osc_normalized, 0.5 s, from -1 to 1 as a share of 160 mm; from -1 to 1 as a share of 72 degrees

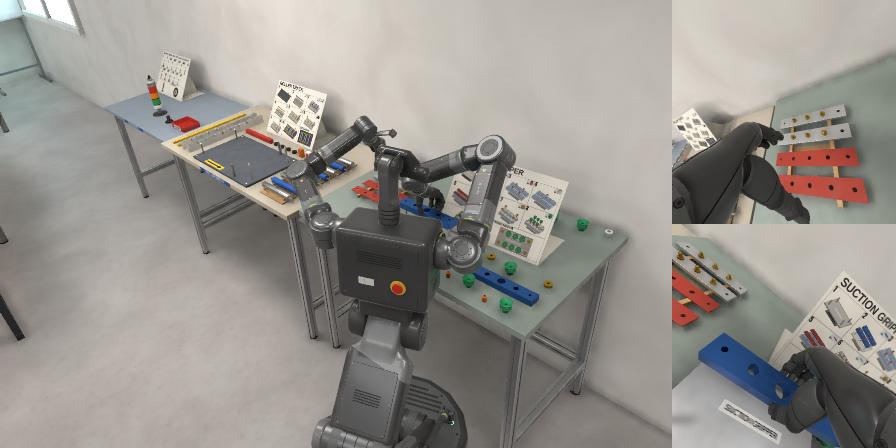R 426 8 968, 1 3 -100, 93 -38 0, 38, tips 16 22 124, 21 74 126, 4 74 125, -12 74 121, -27 71 109. L 620 263 1044, 0 0 -100, -100 -9 0, 96, tips 15 12 123, 21 -106 124, 4 -106 125, -13 -107 122, -28 -104 102. Base. Camera -1193 -496 2066, 73 40 -55, 42 -90 -11

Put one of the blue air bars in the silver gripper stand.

[0.010, 0.003, -0.014, 0.003, 0.000, 0.005, 0.52, -0.008, 0.000, 0.006, 0.000, 0.000, 0.000, 0.008, -0.004, -0.005, 0.000, 0.000, 0.000, 0.000, 0.000, 0.000, 0.000, 0.000, 0.000, 0.000, 0.000, 0.000, -1.00, 0.000, 0.000, 0.000, 0.000, 0.000, 0.000, 0.000, 0.000, 0.000, 0.000, 0.000, 0.000, 0.000, 0.000, 0.000, 0.000, 0.000, 0.000]
